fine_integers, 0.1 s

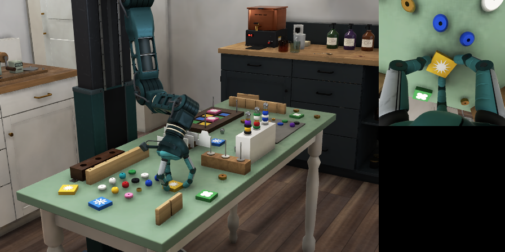R 404 -185 16, 0 0 -100, -3 100 0, 54, tips 0 -33 151, 32 18 152, -31 18 152. Base. Camera 1330 -1225 644, -61 74 -30, 77 63 -2
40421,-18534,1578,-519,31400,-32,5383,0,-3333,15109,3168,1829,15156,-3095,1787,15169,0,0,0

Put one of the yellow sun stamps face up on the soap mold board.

40448,-18480,2006,-516,31398,-37,3922,0,-2928,15002,2202,1306,14910,-2129,1264,14917,-7,0,-2
